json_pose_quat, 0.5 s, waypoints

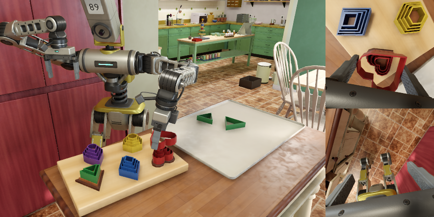R 324 -106 252, 0 0 -100, 0 -100 0, 110. L 555 344 123, -2 -17 -98, -99 10 0, 85. Base. Camera 1269 465 546, -91 -14 -40, -15 99 1
{"right": {"position": [0.324, -0.106, 0.252], "rotation": [0.000, -1.000, 0.000, 0.000], "gripper": 0.110}, "left": {"position": [0.555, 0.344, 0.123], "rotation": [0.066, 0.668, -0.739, 0.057], "gripper": 0.085}, "base": [0.000, 0.000, 0.000]}

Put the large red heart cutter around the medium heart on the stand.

{"left": {"position": [0.555, 0.344, 0.077], "rotation": [0.067, 0.668, -0.739, 0.061], "gripper": 0.081}}
